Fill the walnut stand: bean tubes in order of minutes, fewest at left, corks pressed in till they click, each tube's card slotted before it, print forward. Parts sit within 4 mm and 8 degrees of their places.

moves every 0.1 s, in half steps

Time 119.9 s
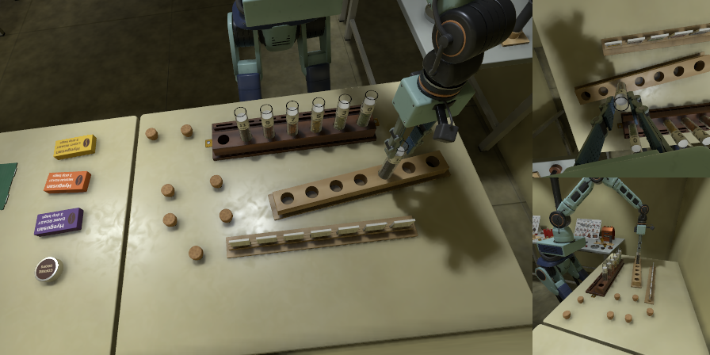C564 R561642335500600500403500477029e527526404

R465440506502502501500
R432464510502504501500
R409484516
R396492518500504500500
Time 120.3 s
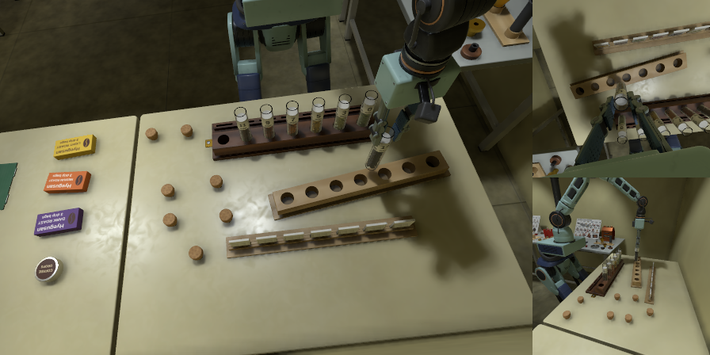C564 R548631337500600500402500479029e520519410

R392498519500504500500
R392498519502504501500
R392496519502504501500
R392496519502504501500
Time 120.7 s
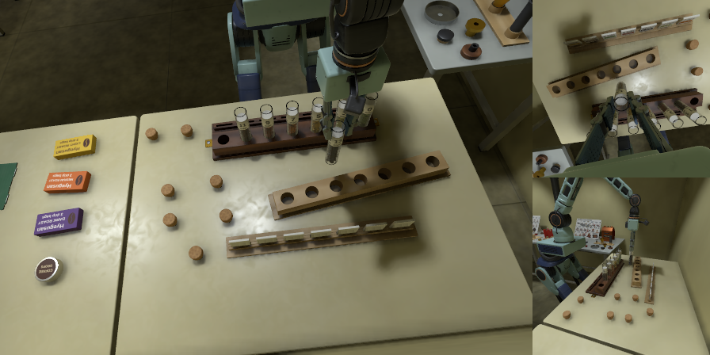C564 R525631341501600500402501482029e510514415

R392498519499504502500
R392498519499504502500
R394498519500504500500
R392498519500504500500
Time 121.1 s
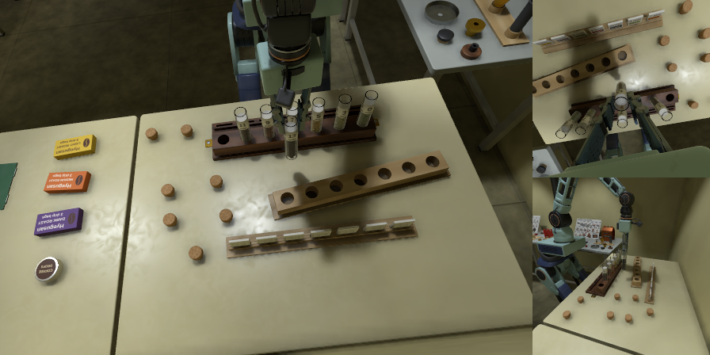C564 R501630345501600500401501484029e502511419

R391498521502504501500
R395496522501504503500
R397496527499504502500
R396498537499504502500
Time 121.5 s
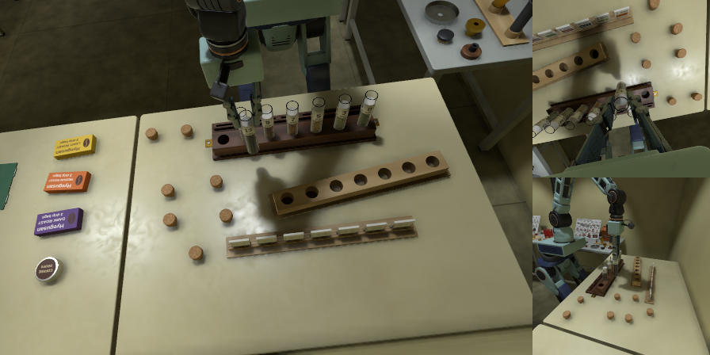C564 R480630350500600500401500487029e495510422

R407500549500504500500
R424504556
R447514549501502503500
R470524530501502503500
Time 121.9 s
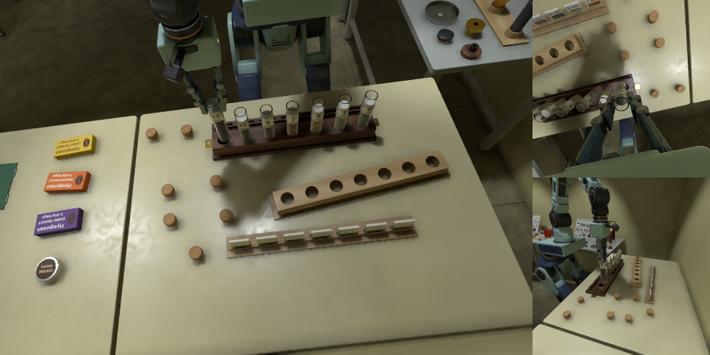C564 R461630361501600499401501489029e490508426

R485522514
R494512505
hold
hold
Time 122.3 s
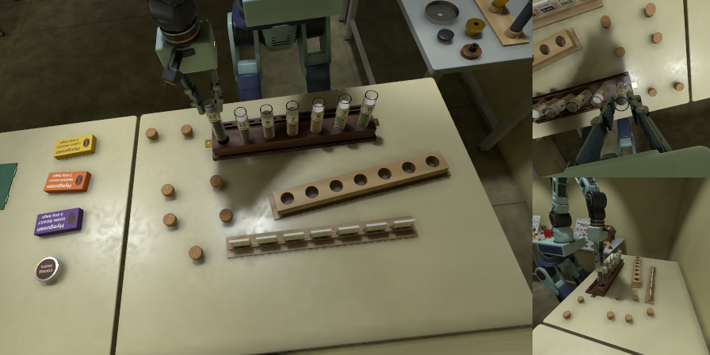C564 R459634363500600500400500490029e489509425

hold
R501508498
R501518498
R501528498
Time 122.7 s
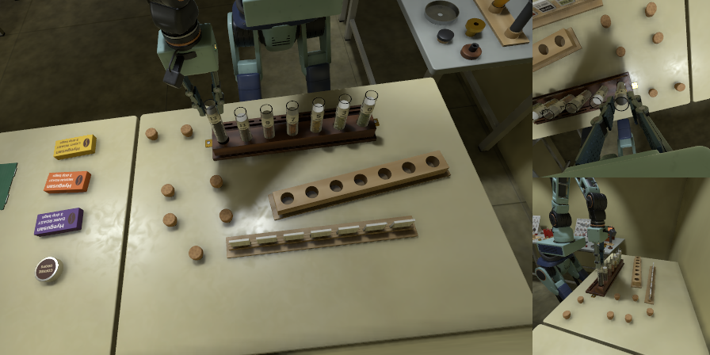C564 R459636363500600500401500490029e489510424

R500534500
R499536502
R500536500
R500528500
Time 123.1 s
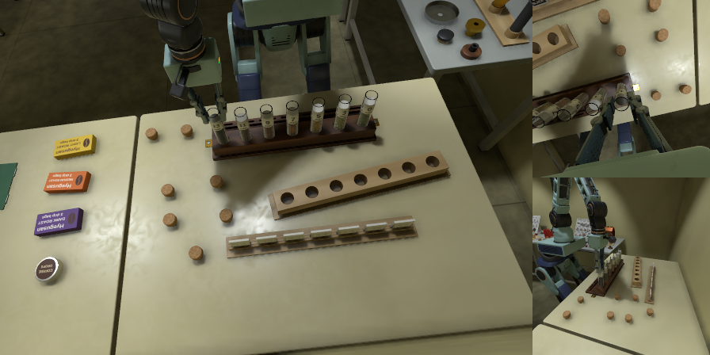C564 R459644363500600500401500490029e487512420

R500518500500500500517
R500510500
hold
hold
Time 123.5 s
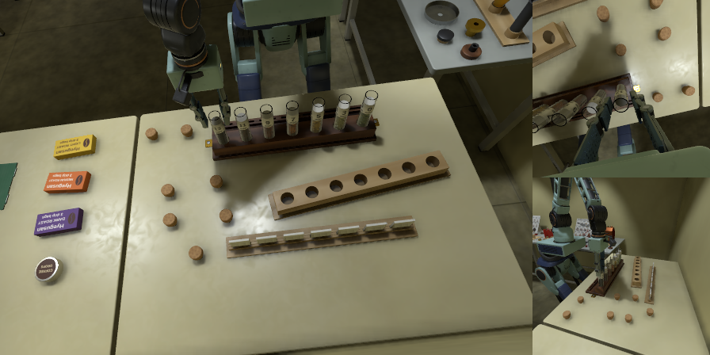C564 R459646363500600500401500490040e487513418

hold
hold
hold
hold
R500484500
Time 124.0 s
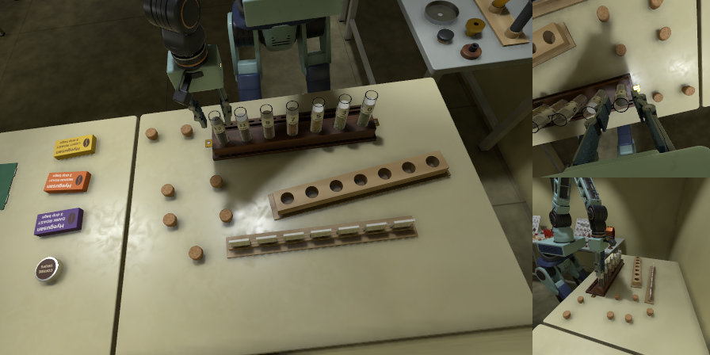C564 R459646363500600500401500490046e487513418

R498468499500500500506
R493450502
R482446505
R450466512
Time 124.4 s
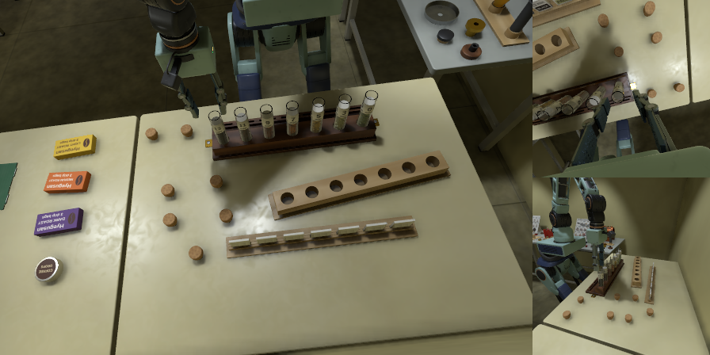C564 R457637363500600500401500490052e488510424

R419498517
R404526518
R404540520
R404548520
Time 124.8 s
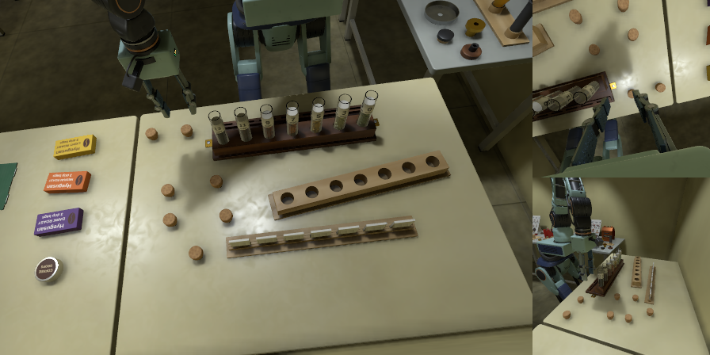C564 R435642368500600501401500490052e479513421

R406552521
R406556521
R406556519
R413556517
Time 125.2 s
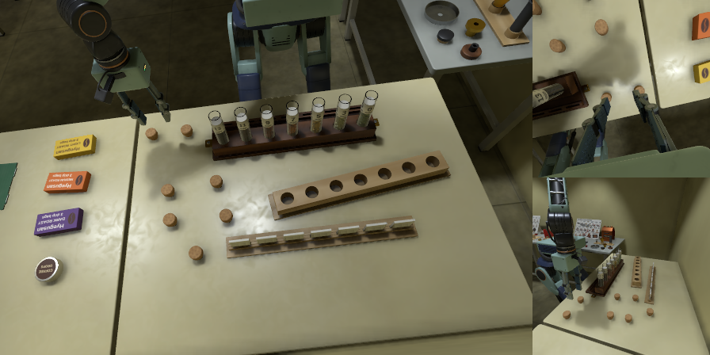C564 R415654373501600501400501490052e465522415

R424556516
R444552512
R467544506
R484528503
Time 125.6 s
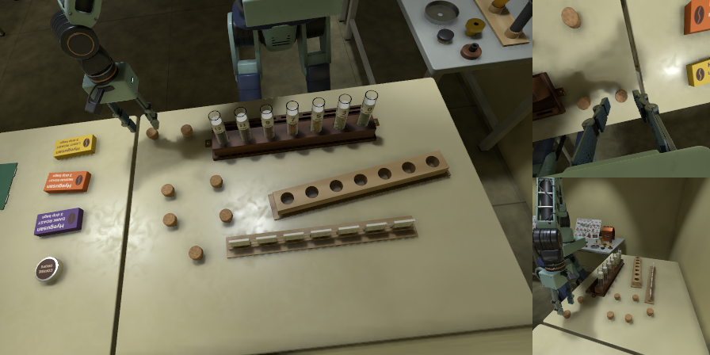C564 R404665375501600501401501490052e455531412

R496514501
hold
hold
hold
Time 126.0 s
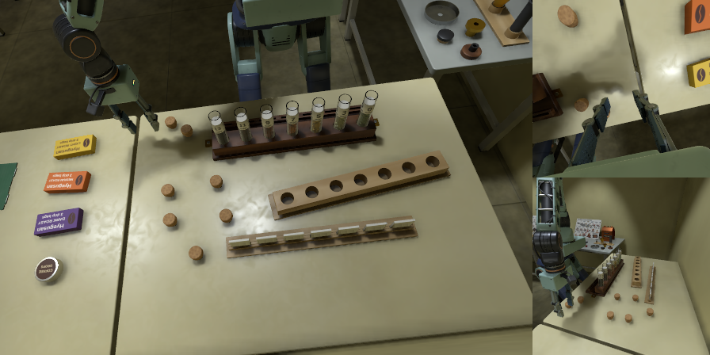C564 R404666375500600500401500490052e454532411

R499500502
hold
R506498506
R517494514
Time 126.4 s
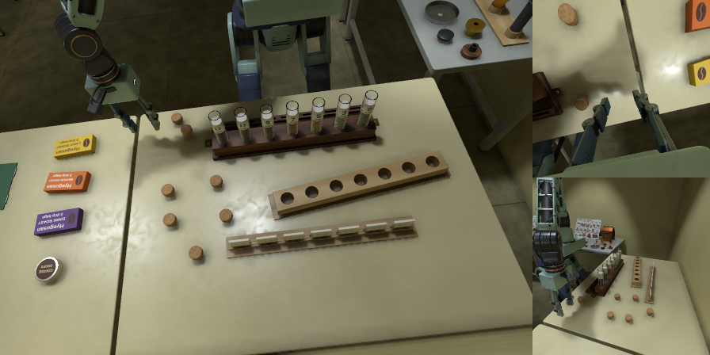C564 R404665376500600501400500490052e454532412

R532488527
R548482540
R552492541500502500500
R541508531
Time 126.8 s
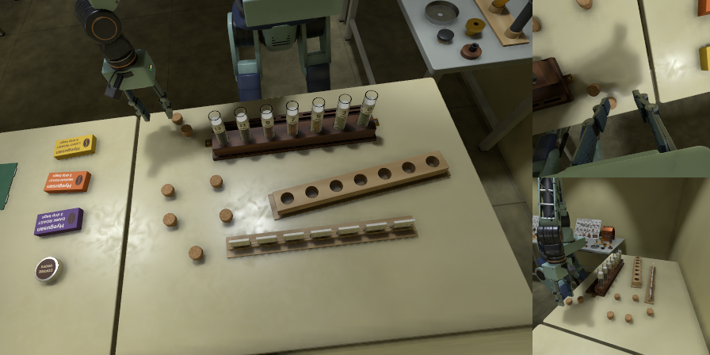C564 R413663383499600500400499491052e459525416

R524516518
R510512507
R503508503
hold
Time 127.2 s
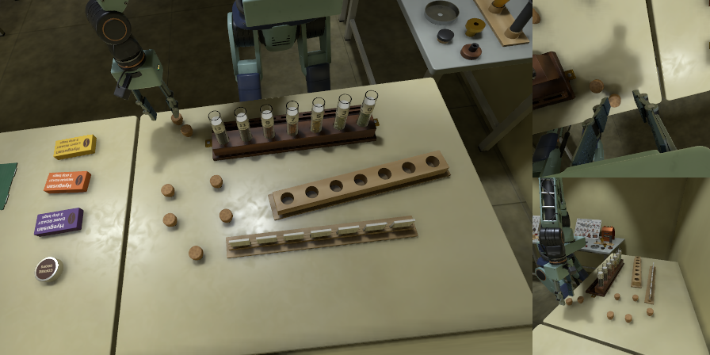C564 R417666386500600500400500491052e460524416

hold
hold
R506492506
R515488511
R522494517
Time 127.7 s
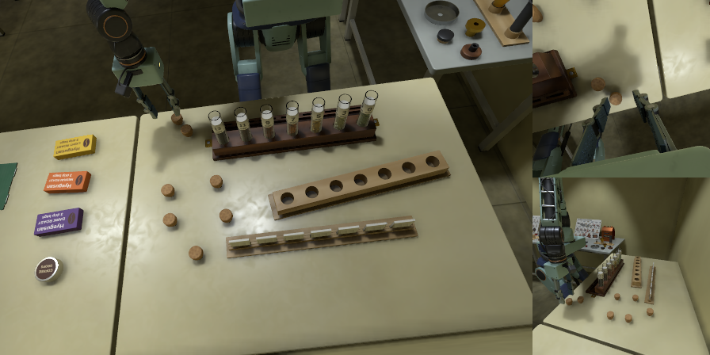C564 R418664387500600500400500491052e461523417

R524504518
R515508511
R505506504
R500504500
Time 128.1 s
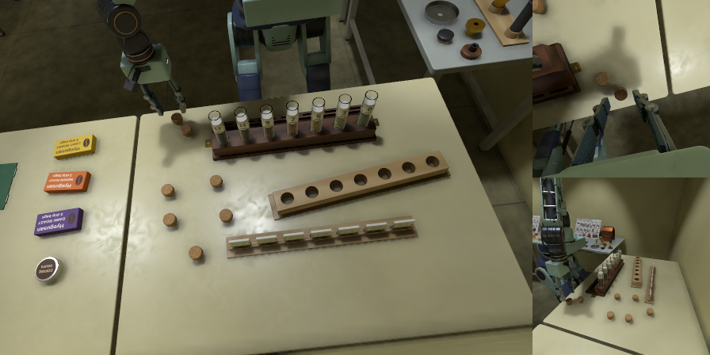C564 R421665389500600500400500491052e462522418

hold
hold
hold
R500512500
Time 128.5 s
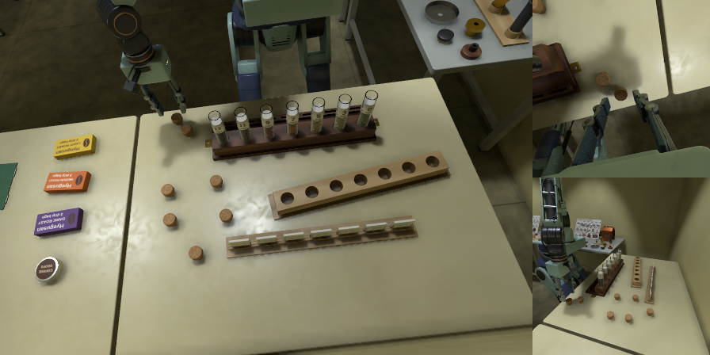C564 R421666389500600500400500491052e461522418

R501524498
R501534498
R499536497
R500532500
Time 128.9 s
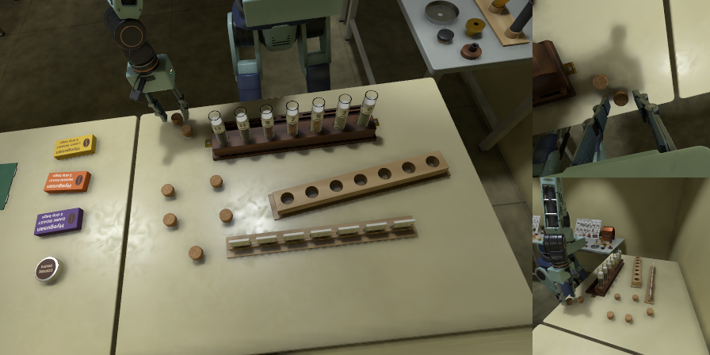C564 R421673389500600500400500491052e458526415

R500520500
hold
hold
R500500500500500500460
R500500500500500500460
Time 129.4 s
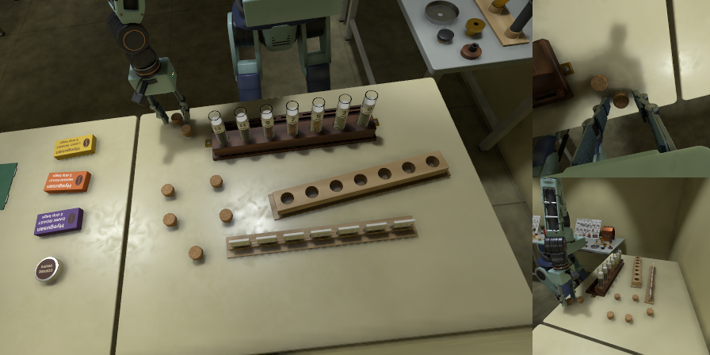C564 R422675389500600500400500491052e457528414

R500500500500500500460
R500500500500500500460
R500500500500500500467
hold
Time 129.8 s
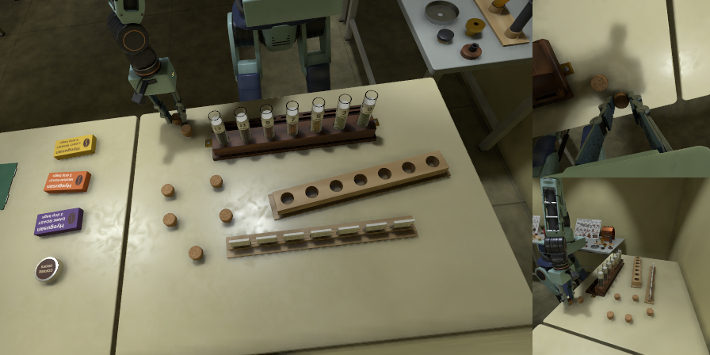C564 R422675389500600500400500491031e457528414

hold
hold
R500486500
R503468497
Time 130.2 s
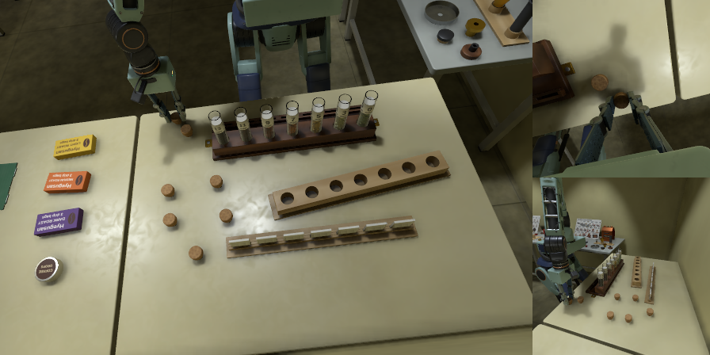C564 R422673389500600500400500491030e457527415

R519444487
R537428476
R552420466
R563422459
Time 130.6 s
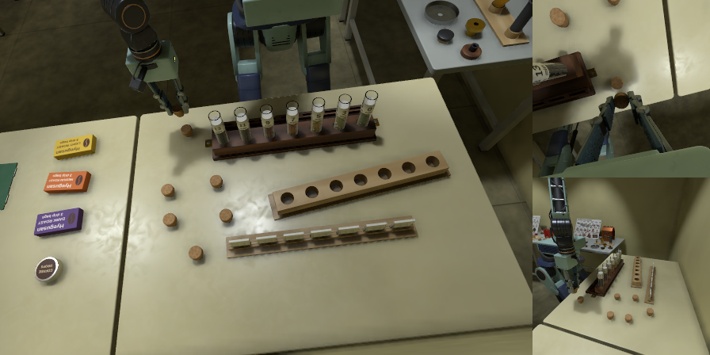C564 R429659384500600500400500491030e469518419

R566424456
R569424454
R566424456
R564426455
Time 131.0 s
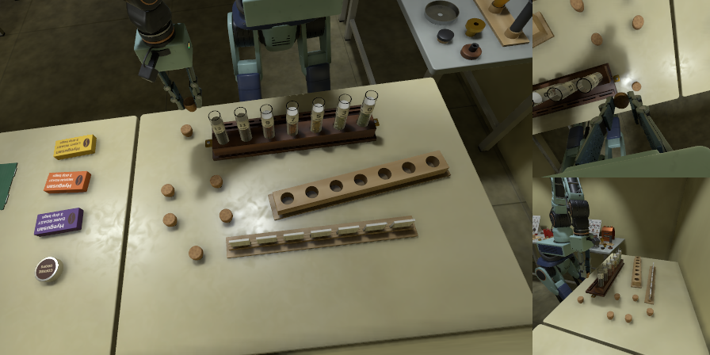C564 R443642374499600500400499491030e482511425

R564430455
R563442459
R552472466
R540498473
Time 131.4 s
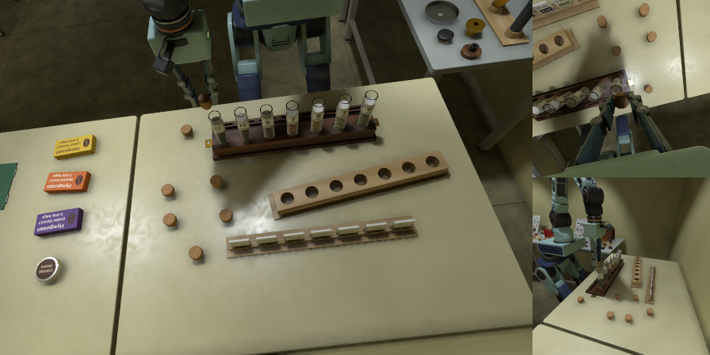C564 R456630365499600500400499491030e489508428

R520516483
R506518494
R500514500
hold
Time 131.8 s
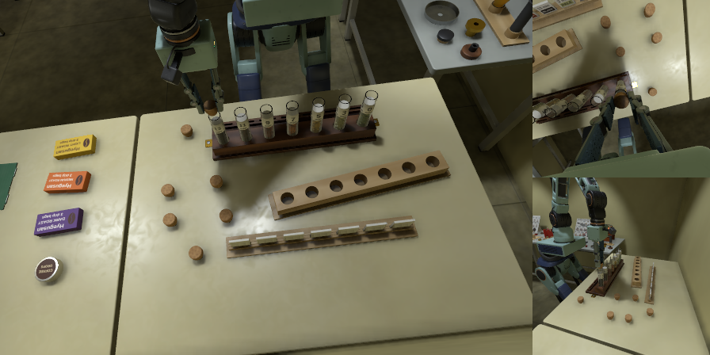C564 R459634363500600500400500491030e489509426

hold
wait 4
R500504500
R503510499
R503514499
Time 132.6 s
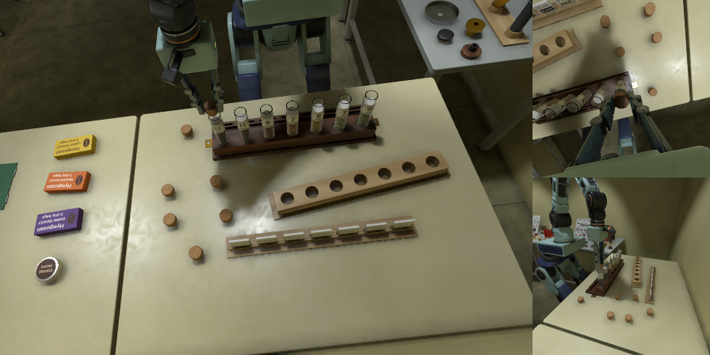C564 R459635363500600500400500491030e489509425

R500516500
R500518500
R500520500
R500520500
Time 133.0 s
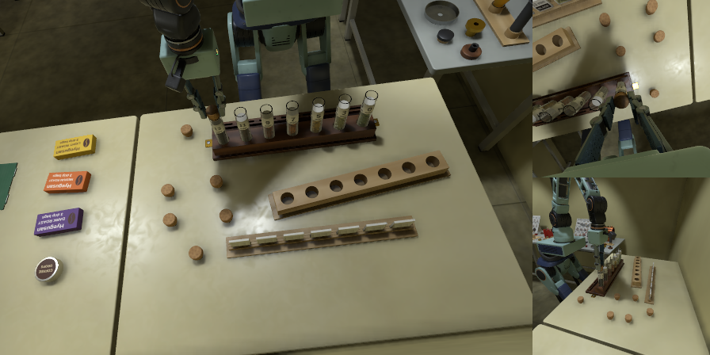C564 R459638363500600500400500491030e488510423

R500518500
R499518502
R499524502
hold
